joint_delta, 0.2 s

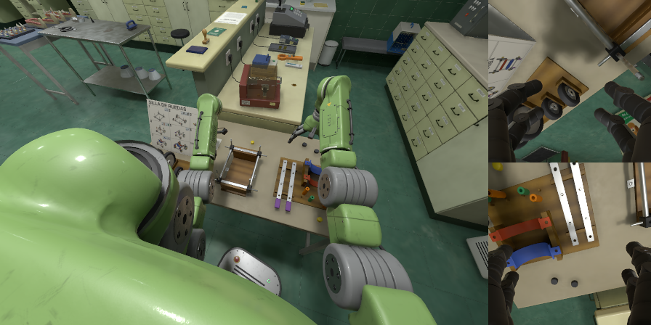R joints -23 48 34 26 127 139 60, 635 34 254, 0 0 -100, 0 100 0, 126, tips 18 -74 147, 18 74 147, -18 74 147, -18 -74 147. L joints 28 -10 82 36 100 154 137, 417 438 171, -23 13 -96, -57 -82 3, 71, tips 18 48 147, 18 -40 147, -18 -40 147, -18 40 147. Torso joints 786. Base. Head 30 55. Camera 96 38 793, 49 28 -83, 50 -86 0

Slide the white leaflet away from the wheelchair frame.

R500499501500499501499500 L465574458452490473464481t500491500i500512500m500512500r500488500 B500500500
